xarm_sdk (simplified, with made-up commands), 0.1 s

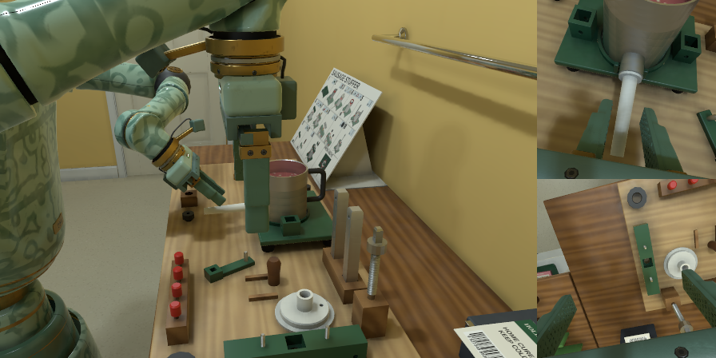R 511 -429 303, 0 0 -100, 0 100 0, 110. L 488 0 99, 69 0 -72, -1 -100 -1, 30. Base. Camera 472 -819 485, 14 91 -39, 99 -15 -1
right.set_servo_cartesian([511.2, -428.7, 303.5, 180.0, -0.1, 180.0])
right.set_gripper_position(850)
left.set_servo_cartesian([488.1, 0.4, 99.4, -179.6, -44.0, -0.8])
left.set_gripper_position(234)
base.move(0.0, 0.0, 0.0)

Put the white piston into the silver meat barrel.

right.set_servo_cartesian([511.4, -428.6, 303.5, 180.0, 0.0, 180.0])
left.set_servo_cartesian([489.1, 5.6, 100.0, -179.6, -43.4, -0.8])
base.move(0.2, 0.3, 0.0)
